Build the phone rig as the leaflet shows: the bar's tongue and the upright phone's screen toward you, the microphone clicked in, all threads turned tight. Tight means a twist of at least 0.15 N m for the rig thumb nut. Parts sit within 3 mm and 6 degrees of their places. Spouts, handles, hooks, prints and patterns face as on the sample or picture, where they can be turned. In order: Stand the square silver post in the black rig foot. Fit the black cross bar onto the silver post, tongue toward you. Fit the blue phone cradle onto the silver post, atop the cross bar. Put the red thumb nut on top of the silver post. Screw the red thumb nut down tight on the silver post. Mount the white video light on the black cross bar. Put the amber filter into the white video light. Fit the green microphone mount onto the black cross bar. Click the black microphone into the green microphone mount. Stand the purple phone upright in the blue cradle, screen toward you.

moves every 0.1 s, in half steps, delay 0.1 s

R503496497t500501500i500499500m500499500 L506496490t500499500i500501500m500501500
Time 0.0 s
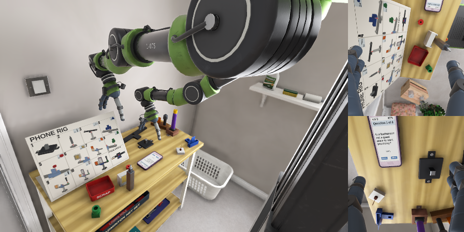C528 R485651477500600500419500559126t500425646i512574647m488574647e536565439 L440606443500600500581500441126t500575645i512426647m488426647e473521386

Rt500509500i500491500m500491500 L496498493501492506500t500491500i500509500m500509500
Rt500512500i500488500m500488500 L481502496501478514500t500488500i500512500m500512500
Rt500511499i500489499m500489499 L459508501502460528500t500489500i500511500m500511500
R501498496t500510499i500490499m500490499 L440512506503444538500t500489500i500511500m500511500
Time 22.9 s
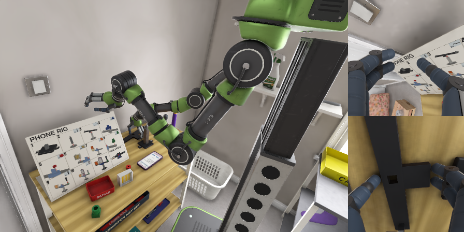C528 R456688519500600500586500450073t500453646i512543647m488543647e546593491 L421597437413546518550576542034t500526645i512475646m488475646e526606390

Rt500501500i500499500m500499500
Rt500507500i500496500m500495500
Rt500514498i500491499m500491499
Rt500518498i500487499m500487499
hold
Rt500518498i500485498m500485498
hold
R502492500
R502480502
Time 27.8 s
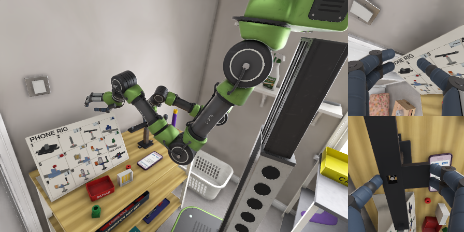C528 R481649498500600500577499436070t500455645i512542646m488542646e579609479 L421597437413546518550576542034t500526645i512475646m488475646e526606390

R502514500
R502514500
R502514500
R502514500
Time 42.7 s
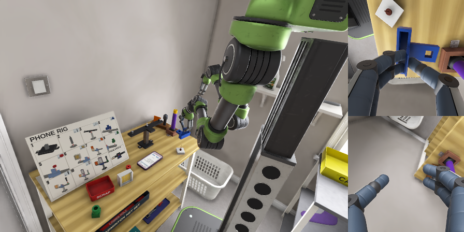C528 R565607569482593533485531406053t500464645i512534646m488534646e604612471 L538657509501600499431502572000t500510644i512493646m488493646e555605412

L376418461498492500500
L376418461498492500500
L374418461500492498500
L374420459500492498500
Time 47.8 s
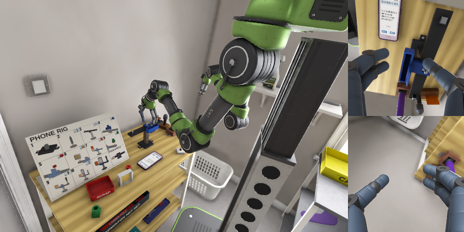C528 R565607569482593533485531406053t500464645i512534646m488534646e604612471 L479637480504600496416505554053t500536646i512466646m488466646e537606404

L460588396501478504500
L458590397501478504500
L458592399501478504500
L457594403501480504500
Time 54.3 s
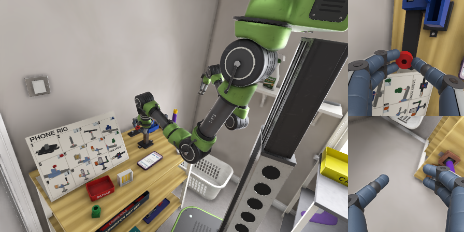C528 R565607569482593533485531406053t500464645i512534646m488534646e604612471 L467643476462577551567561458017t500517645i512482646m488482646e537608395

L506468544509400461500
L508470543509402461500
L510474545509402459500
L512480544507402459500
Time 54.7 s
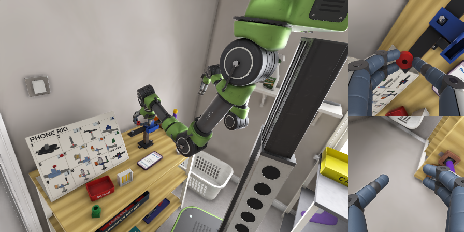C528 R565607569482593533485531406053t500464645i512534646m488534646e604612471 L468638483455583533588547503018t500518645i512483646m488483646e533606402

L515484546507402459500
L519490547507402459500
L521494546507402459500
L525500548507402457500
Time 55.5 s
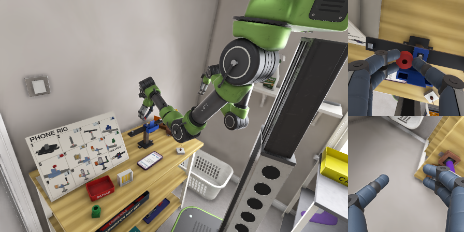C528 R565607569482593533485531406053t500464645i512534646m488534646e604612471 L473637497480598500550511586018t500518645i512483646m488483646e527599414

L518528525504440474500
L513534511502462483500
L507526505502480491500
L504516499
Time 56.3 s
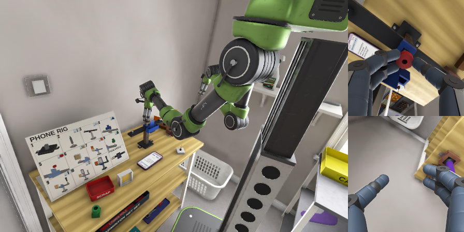C528 R565607569482593533485531406053t500464645i512534646m488534646e604612471 L477643502498600497513503599018t500518645i512483646m488483646e527598416

hold
hold
hold
L500498498
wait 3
L501498496
L503502493502500502500
L503506493506500501500
L503512493
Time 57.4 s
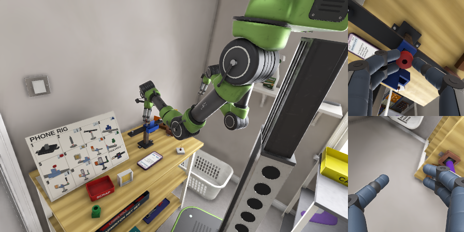C528 R565607569482593533485531406053t500464645i512534646m488534646e604612471 L477643502497600498513502599018t500518645i512483646m488483646e527599416

L503514493504500499500
L501514496
L500514498
L500514498
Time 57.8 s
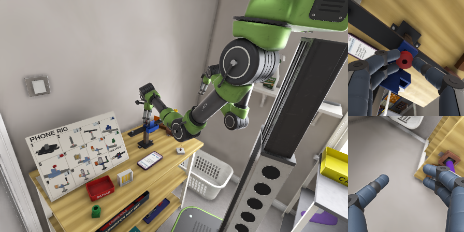C528 R565607569482593533485531406053t500464645i512534646m488534646e604612471 L477645502498600500514500599017t500518645i512483646m488483646e527599415

L502518498
L502498498
hold
hold
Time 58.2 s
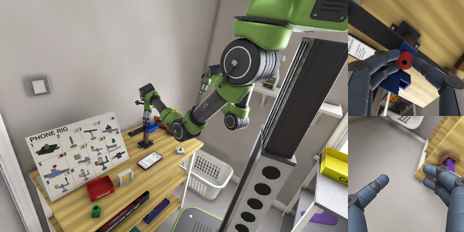C528 R565607569482592533485531406053t500464645i512534646m488534646e604612471 L477645502498600500513500599017t500517645i512483646m488483646e527599415

hold
hold
hold
L502492498
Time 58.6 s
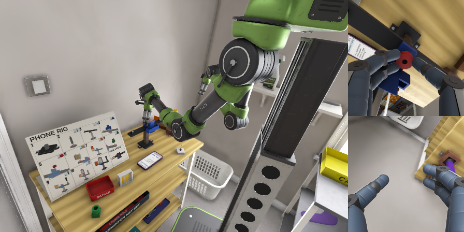C528 R565607569482593533485531406053t500464645i512534646m488534646e604612471 L477645502498600500514500599018t500518645i512483646m488483646e527599415

L502488498
L500484498
L500484498
hold
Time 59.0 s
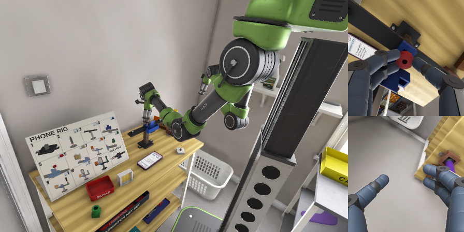C528 R565607569482593533485531406053t500464645i512534646m488534646e604612471 L477644502498600500514500599018t500518645i512483646m488483646e527599415

L502492498
hold
hold
hold
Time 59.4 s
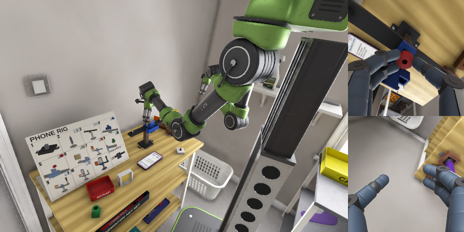C528 R565607569482593533485531406053t500464645i512534646m488534646e604612471 L477643502498600500513500599018t500518645i512483646m488483646e527599415

hold
L503502495502500500500
L503506495504500499500
L503510493
L503512495
L501514496
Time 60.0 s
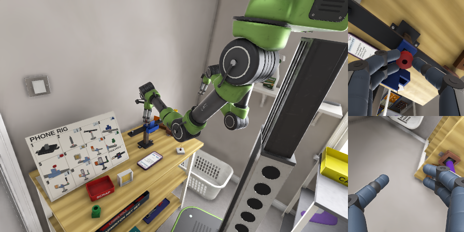C528 R565607569482593533485531406053t500464645i512534646m488534646e604612471 L477644502498600501514499599018t500518645i512483646m488483646e527599414

L502516498
L502516498
L502516498
L502498498
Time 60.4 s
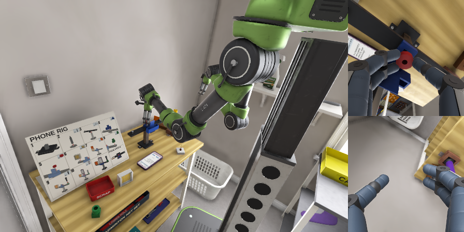C528 R565607569482593533485531406053t500464645i512534646m488534646e604612471 L478645502498600502513498599017t500518645i512483645m488483646e528600414

hold
hold
hold
hold
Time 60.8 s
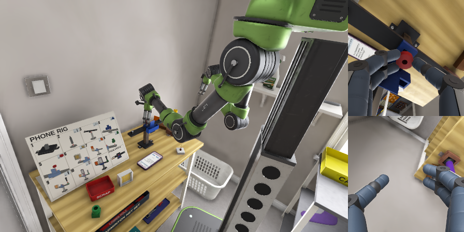C528 R565608569482593533485531406053t500464645i512534646m488534646e604612471 L477645502498600502513498599017t500518645i512483645m488483646e527600414

hold
hold
L502494498
L500488498i500508498
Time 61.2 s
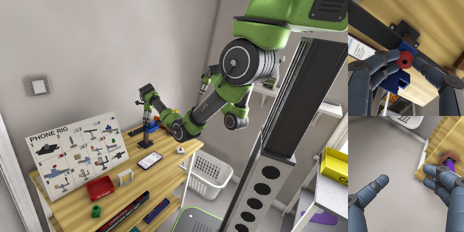C528 R565607569482593533485531406053t500464645i512534646m488534646e604612471 L478645502498600502513499599017t500518645i512483645m488483646e528600414

L500484498
L500482498
hold
hold
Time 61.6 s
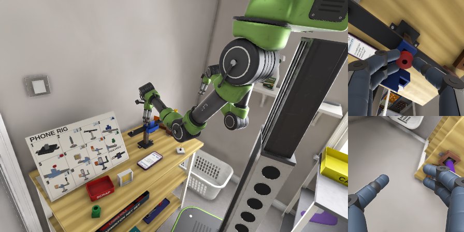C528 R565607569482593533485531406053t500464645i512534646m488534646e604612471 L477644502498600502514499599018t500518645i512483646m488483646e527599414

hold
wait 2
L501500496
L503504495502500500500
L503508495
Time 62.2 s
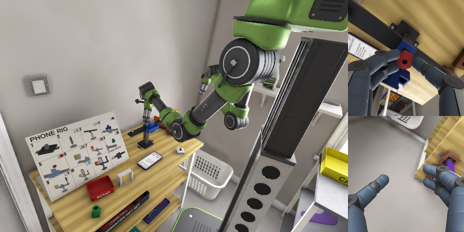C528 R565607569482593533485531406053t500464645i512534646m488534646e604612471 L477643502498600502514499599018t500518645i512483646m488483646e527599414

L501512496
L501514496
L502516498
L502514498
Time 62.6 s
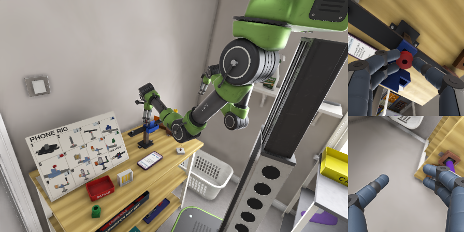C528 R565607569482593533485531406053t500464645i512534646m488534646e604612471 L477645501499600502513498599018t500518645i512483646m488483646e528600414

L502516498
L502498498
hold
hold
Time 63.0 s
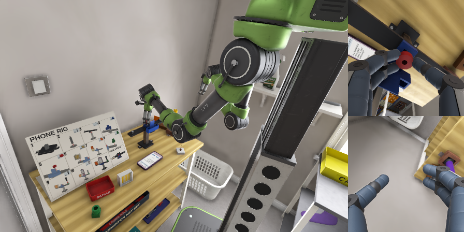C528 R565607569482592533485531406053t500464645i512534646m488534646e604612471 L478646501498600503513498599017t500517645i512483646m488483646e528600414

hold
hold
hold
hold
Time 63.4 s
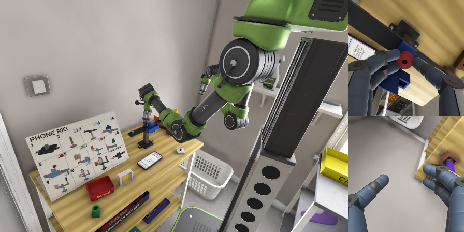C528 R565608569482593533485531406053t500464645i512534646m488534646e604612471 L477645502499600502513498599017t500518645i512483646m488483646e528600414

hold
L502494498
L500490498
L500486498
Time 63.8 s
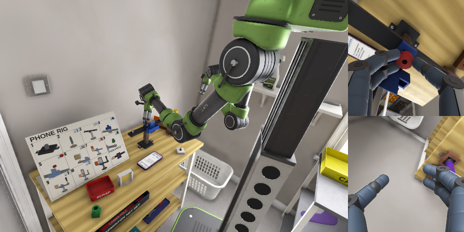C528 R565607569482593533485531406053t500464645i512534646m488534646e604612471 L478645501499600502513498599017t500518645i512483646m488483646e528600414

L500484498
hold
L502490498
hold
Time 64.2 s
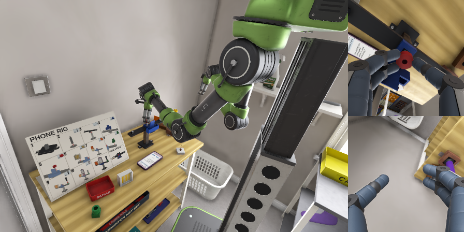C528 R565607569482593533485531406053t500464645i512534646m488534646e604612471 L477643502499600502514498599017t500518645i512483646m488483646e527600414

hold
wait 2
L501502496
L501506496
L503510495498500498500
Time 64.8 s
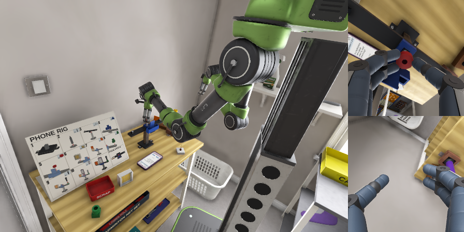C528 R565607569482593533485531406053t500464645i512534646m488534646e604612471 L477643501499600502514498599017t500518645i512483646m488483646e527600414

L502512498
L502514498
L502514498
L502514498
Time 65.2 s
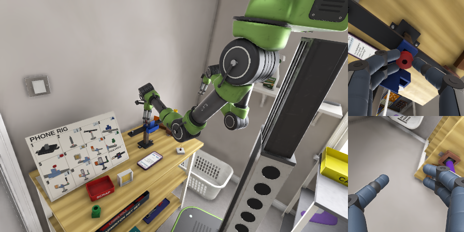C528 R565607569482593533485531406053t500464645i512534646m488534646e604612471 L478645501499600501513499599017t500518645i512483646m488483646e527599414

L502516498
L502498498
hold
L500498498
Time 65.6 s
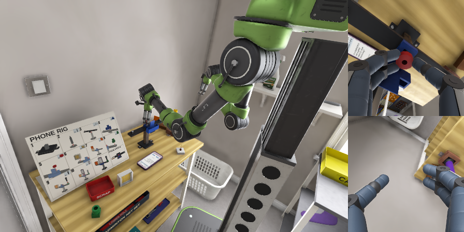C528 R565607569482592533485531406053t500464645i512534646m488534646e604612471 L478645501499600501513499599017t500517645i512483646m488483646e527599414

hold
hold
hold
hold
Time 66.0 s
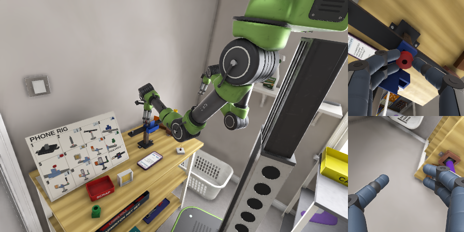C528 R565607569482593533485531406053t500464645i512534646m488534646e604612471 L477645502499600501513499599017t500518645i512483646m488483646e527599414

L502494498
L502492498
L500492498
L500492498
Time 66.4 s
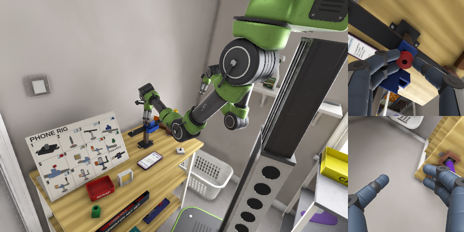C528 R565607569482593533485531406053t500464645i512534646m488534646e604612471 L478645502499600501514499599017t500518645i512483646m488483646e527599415

hold
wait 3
L500500498
L500502498
hold
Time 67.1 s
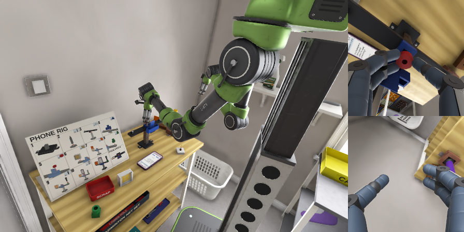C528 R565607569482593533485531406053t500464645i512534646m488534646e604612471 L477644502499600501514499599017t500518645i512483646m488483646e527599415

hold
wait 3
L502500500
L502502500
L502504500
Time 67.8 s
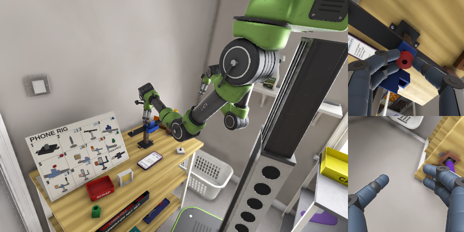C528 R565607569482593533485531406053t500464645i512534646m488534646e604612471 L477645502499600501513499599017t500518645i512483646m488483646e527599415

L502506498
L502508498
L502510498
L502510498
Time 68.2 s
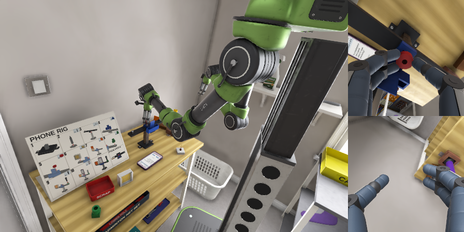C528 R565607569482593533485531406053t500464645i512534646m488534646e604612471 L477646502499600501513499599017t500518645i512483646m488483646e527599415

L502508498
hold
L500502498
hold
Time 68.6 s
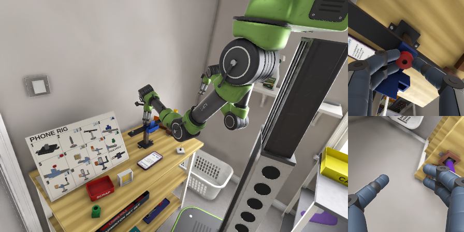C528 R565607569482593533485531406053t500464645i512534646m488534646e604612471 L477647502499600501514499599017t500518645i512483646m488483646e527599415

hold
hold
L502500498500538500500
L503502497500576500500
L503500497500610500500
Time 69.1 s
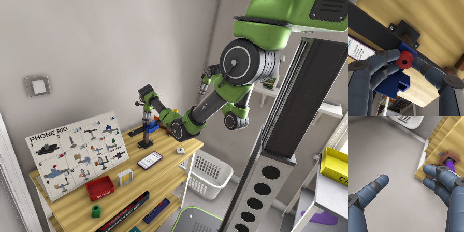C528 R565607569482593533485531406053t500464645i512534646m488534646e604612471 L477647502499600501516499599017t500518645i512483646m488483646e527599415

L503500497502618500500
L503500497502592500500
hold
hold
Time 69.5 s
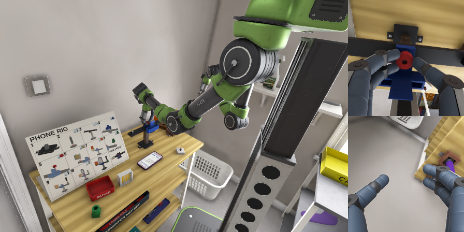C528 R565607569482593533485531406053t500464645i512534646m488534646e604612471 L477647502499600501566500575017t500518645i512483646m488483646e520594420

hold
hold
hold
L502504498t500491497i500507498m500507498
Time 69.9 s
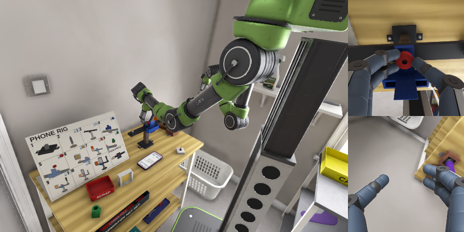C528 R565607569482593533485531406053t500464645i512534646m488534646e604612471 L478647502500600502574499568017t500518645i512483646m488483646e519592421

L499506496498500498500t500497499i500502499m500502499
Lt500501500i500499500m500499500
L495504497t500502500i500498500m500498500
L477504507t500503500i500497500m500497500
L457502516t500504500i500496500m500496500
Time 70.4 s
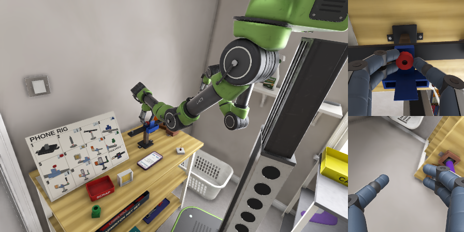C528 R565607569482593533485531406053t500464645i512534646m488534646e604612471 L477648502500600501574500568022t500520645i512481646m488481646e518591422

L453500502t500508500i500493500m500492500
L468498477m500494500
L503500450
L535498437
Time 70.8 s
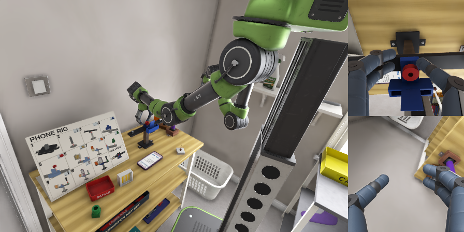C528 R565608569482593533485531406053t500464645i512534646m488534646e604612471 L471648502500600500574500568036t500527645i512475646m488474646e515589423

L554498451m500500501
L559500472t500497500
L533500509t500493499
L503500540t500495499
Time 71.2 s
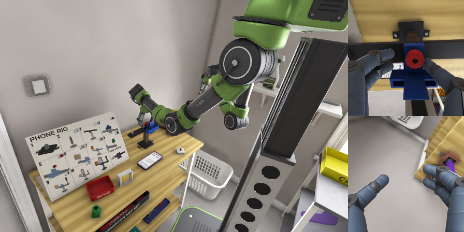C528 R565607569482593533485531406053t500464645i512534646m488534646e604612471 L477648496500600501573499568041t500531646i512474646m488473647e520595417

L467500555t500499500i500499501
L447500547
L450498516
L467496481
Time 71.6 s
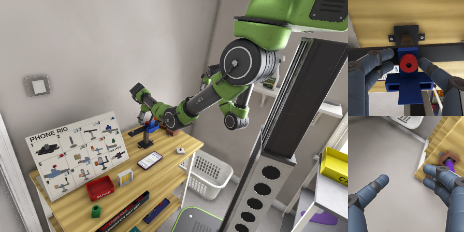C528 R565608569482593533485531406053t500464645i512534646m488534646e604612471 L474649503500600500574500568038t500528646i512473647m488473647e515588425

L503496450
L535498437
L554500451
L557502472t500496499
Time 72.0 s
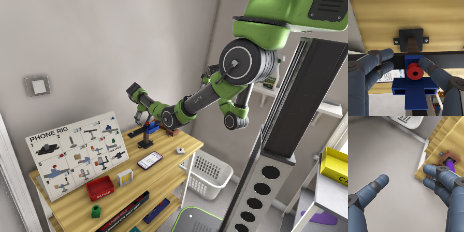C528 R565607569482593533485531406053t500464645i512534646m488534646e604612471 L472648499500600501573499568041t500532646i512473647m488473647e517591421

L533500509t500493499
L502498543t500496499
L467498555t500499500
L448498549
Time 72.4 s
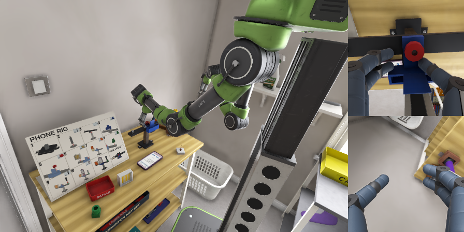C528 R565607569482592533485531406053t500464645i512534646m488534646e604612471 L478649497500600501574500568037t500528645i512473647m488473647e521594419

L450498516
L469498480
L503498450
L535498437
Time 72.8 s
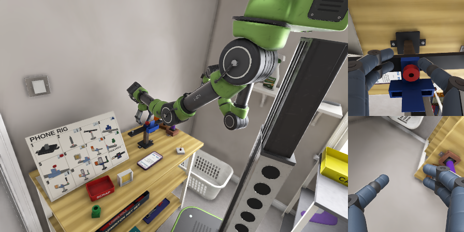C528 R565608569482593533485531406053t500464645i512534646m488534646e604612471 L471649503500600500574500568037t500528646i512473647m488473647e514588425

L554498451
L557502472
L533500509t500493499
L501500541t500496499
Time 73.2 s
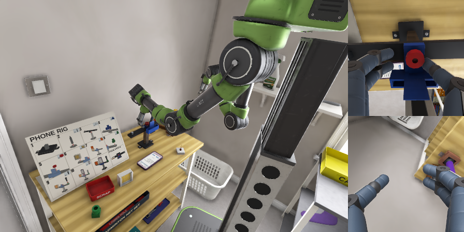C528 R565607569482593533485531406053t500464645i512534646m488534646e604612471 L478649496500600501574500568039t500529646i512473647m488473647e521596417

L467498555t500499500
L447498547
L450498516t500501500
L469498480
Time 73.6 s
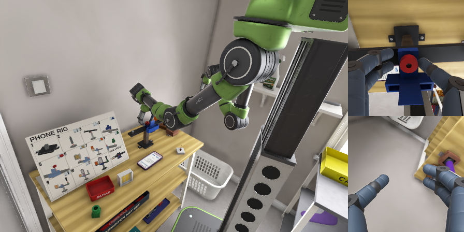C528 R565608569482593533485531406053t500464645i512534646m488534646e604612471 L474649503500600500574500568037t500527646i512473647m488473647e515588425

L503498450
L535498437
L554498451
L557500472
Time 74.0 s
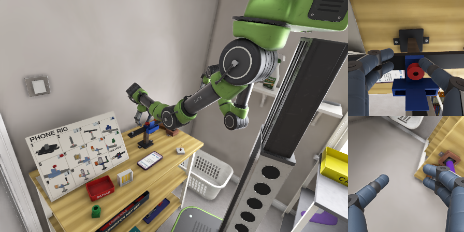C528 R565607569482593533485531406053t500464645i512534646m488534646e604612471 L473649498500600501573499568043t500534646i512473647m488473647e519594419

L533500509t500492499
L505500540
L491500543t500499500
hold
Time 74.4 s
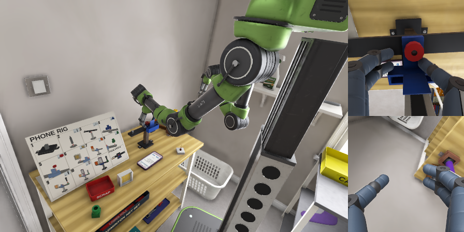C528 R565607569482592533485531406053t500464645i512534646m488534646e604612471 L478649499500600500574500568037t500527645i512473647m488473647e519593421

hold
hold
hold
hold
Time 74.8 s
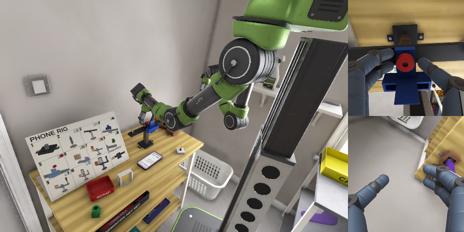C528 R565608569482593533485531406053t500464645i512534646m488534646e604612471 L477649502500600500574500568037t500527646i512473647m488473647e519592422

hold
L476498510
L455496517500502502500
L453496501
